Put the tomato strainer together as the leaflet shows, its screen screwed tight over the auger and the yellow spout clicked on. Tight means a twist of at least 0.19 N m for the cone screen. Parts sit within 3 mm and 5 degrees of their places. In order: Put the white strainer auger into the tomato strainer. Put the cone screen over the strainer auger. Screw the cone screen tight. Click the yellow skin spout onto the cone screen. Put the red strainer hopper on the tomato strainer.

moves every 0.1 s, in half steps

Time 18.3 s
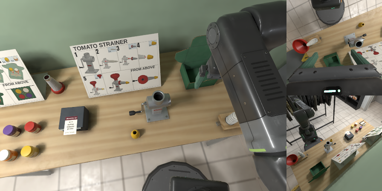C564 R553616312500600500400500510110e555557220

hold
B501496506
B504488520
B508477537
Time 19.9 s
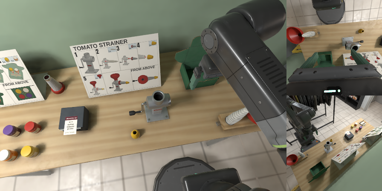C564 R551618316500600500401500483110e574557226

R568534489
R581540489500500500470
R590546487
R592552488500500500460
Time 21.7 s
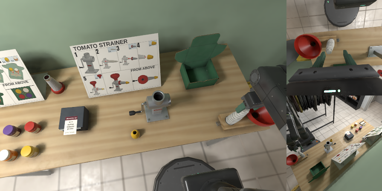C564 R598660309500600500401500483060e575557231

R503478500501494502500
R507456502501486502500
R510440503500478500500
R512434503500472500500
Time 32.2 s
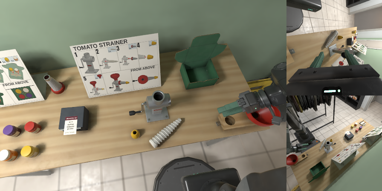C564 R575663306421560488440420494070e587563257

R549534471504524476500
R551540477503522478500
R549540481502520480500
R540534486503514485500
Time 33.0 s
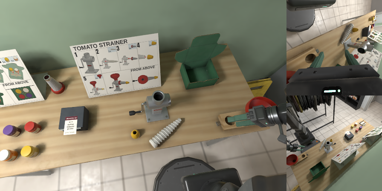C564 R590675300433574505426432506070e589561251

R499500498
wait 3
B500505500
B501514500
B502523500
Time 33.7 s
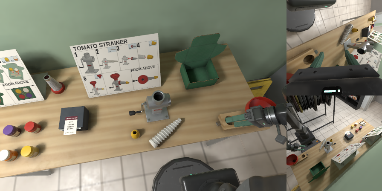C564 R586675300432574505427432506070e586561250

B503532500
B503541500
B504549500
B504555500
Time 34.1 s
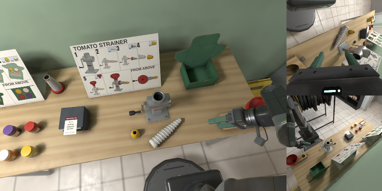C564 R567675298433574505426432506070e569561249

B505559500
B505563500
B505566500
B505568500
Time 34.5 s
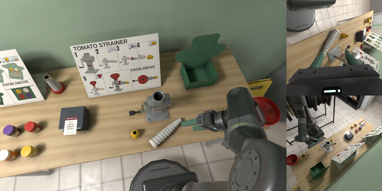C564 R538675296433574505426432506070e541561246

B506567500
B505565500
B505562500
B505558500
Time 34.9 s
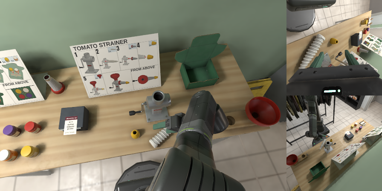C564 R510675293433574505426433506070e512561244

B504552500
B503546500
B503538500
B503529500
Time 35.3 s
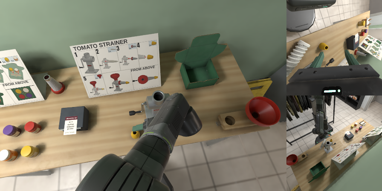C564 R490675292433574505426433506070e491561242

B502520500
B501511500
hold
hold
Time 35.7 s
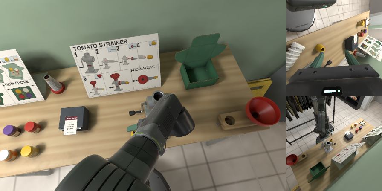C564 R486675292433574505426433506070e486561242

hold
hold
hold
R518494503498504497500
R541488506497510492500
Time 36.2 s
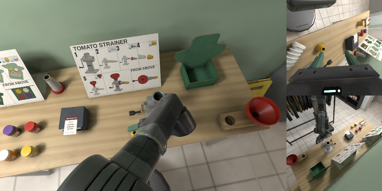C564 R488675292433574505426433507070e486561242

R556482509496514488500
R562480510492518483500
R563480511489522480500
R560482511490524477500
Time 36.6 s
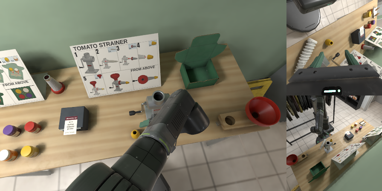C564 R502670294443582509421443521070e486561239

R556488509490524477500
R550494508490524477500
R542502508490524477500
R534510504490524477500
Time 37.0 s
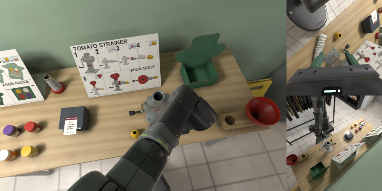C564 R513669296460591511418459540070e485560236

R527520502488524476500
R521528501488524476500
R514536499490524477500
R509544498490524477500
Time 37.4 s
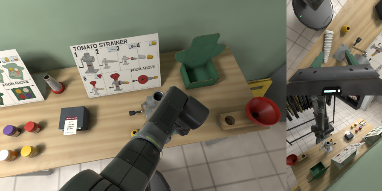C564 R519675297478597508422477558070e483560237

R506552498488524479500
R503558498489522480500
R502560496491520482500
R499558496493518485500
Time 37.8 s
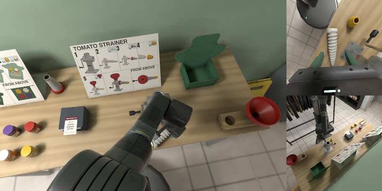C564 R520688296494600502431494572070e484562245

R500548497496514488500
R499536498497508492500
R499520498
R499510498
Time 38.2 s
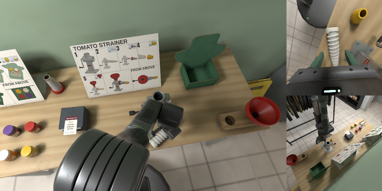C564 R520696296500600499436500577070e485564252

R499502498502500499500
R499500498
hold
hold
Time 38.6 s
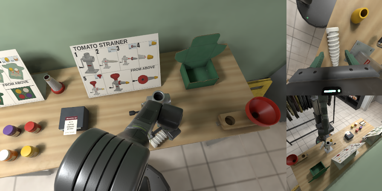C564 R520697296500600500436500577070e485564252

R499508498
R499520498
R499530498
R500534500
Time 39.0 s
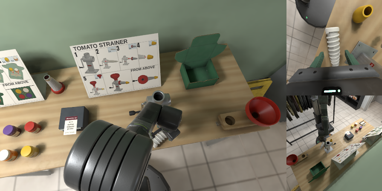C564 R520702296500600500436500577070e487566256

R500538500
R499538498
R499530498
R499522498
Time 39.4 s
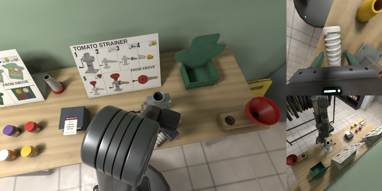C564 R520710296500600500436500577070e490569263

R499514498
R500506500
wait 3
R499500498500500500460
R499500498500500500460
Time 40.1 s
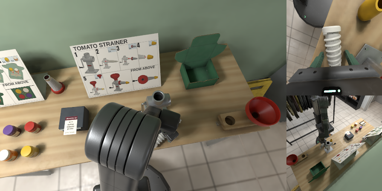C564 R520711296500600500436500577070e490571265

R499498498500500500460
hold
R499498498500500500460
R499500498500500500490
R499498498500500500490
R499498498500500500490
hold
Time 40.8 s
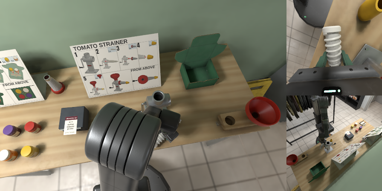C564 R520711296500600500436500577046e490571265

hold
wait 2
R501480502
R505458503
R517438505
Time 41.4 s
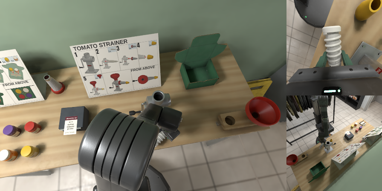C564 R521705297500600500436500577046e489569261

R529428510
R546426519500502500500
R561432528500504500500
R574444538500506500500
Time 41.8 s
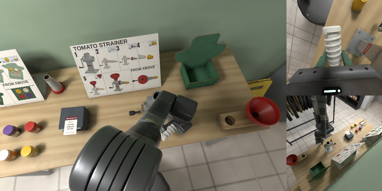C564 R533690302499600500438500578046e489565253

R579452544499510498500
R581462550499516498500
R579468557502520499500
R571476563502524499500
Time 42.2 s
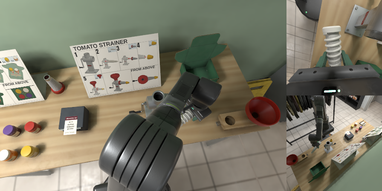C564 R551682314500600500448500586046e497569258

R561480567502526499500
R541484567502530499500
R517488563500532500500
R492492550499530498500
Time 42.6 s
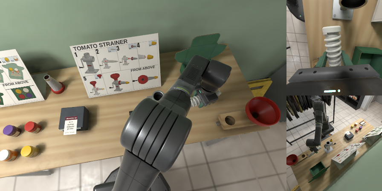C564 R558679329500600499470501595046e503576268

R473496537502528499500
R466496522502520499500
R469496509502512499500
R478496502500506500500
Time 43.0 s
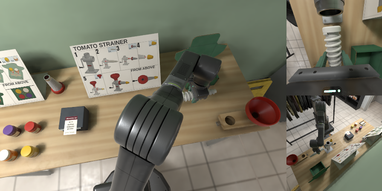C564 R552679333501600500483500599046e500576270

R488498497
hold
hold
hold
R489496496
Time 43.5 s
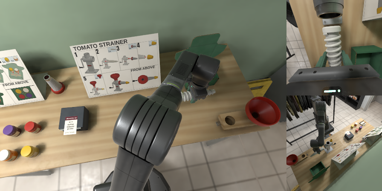C564 R551679333500600499483501599046e499576270

R479498493502500499500
R474498493
R471498492
R476496496
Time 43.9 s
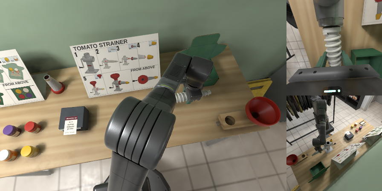C564 R545680332501600500483500599046e497574268

R483496495
R489498496
hold
R496498498499500498500
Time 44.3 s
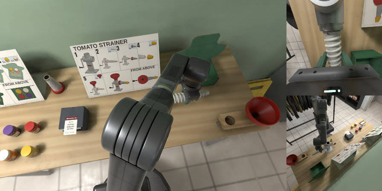C564 R543680332501600500483500599046e495573268

hold
hold
hold
R489498496
R477498493
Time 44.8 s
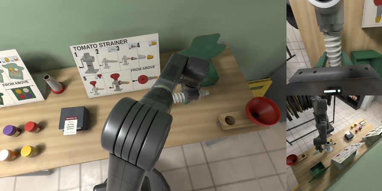C564 R543680332501600499483501599046e495573268

R464498490
R458500490502498499500
R460500491
R465498492
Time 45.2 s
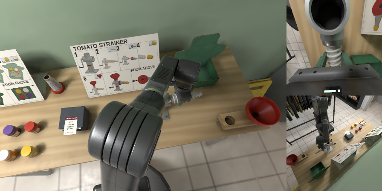C564 R534680330501600500482500598046e491571265

R474498493
R481498495
R489500496
R495498497
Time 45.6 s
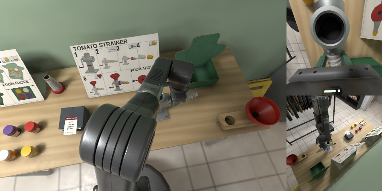C564 R530680329501600500482500598046e489570264

R498498497
hold
hold
R498498497499500498511
hold
